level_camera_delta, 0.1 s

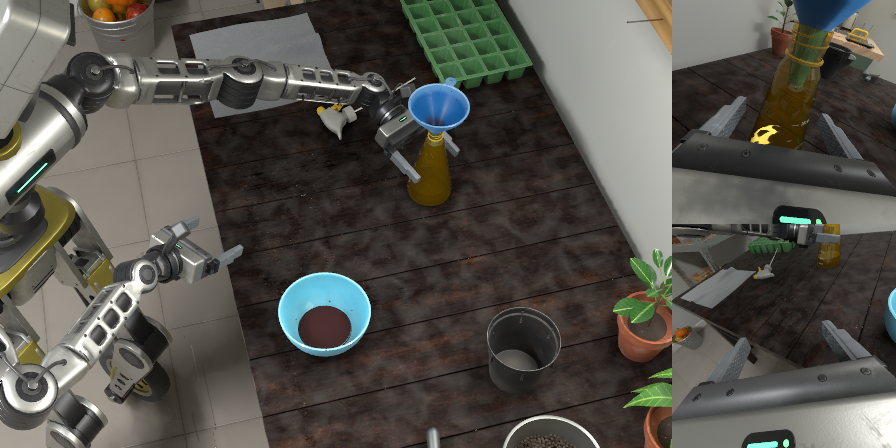R -230 1521 1136, 57 40 72, 79 -1 -62, 100. L 199 1542 1341, 63 26 -73, -76 0 -65, 100. Camera 1638, 0 79 61, 100 0 0

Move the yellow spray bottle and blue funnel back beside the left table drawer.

R500500500 L495498507500500500500
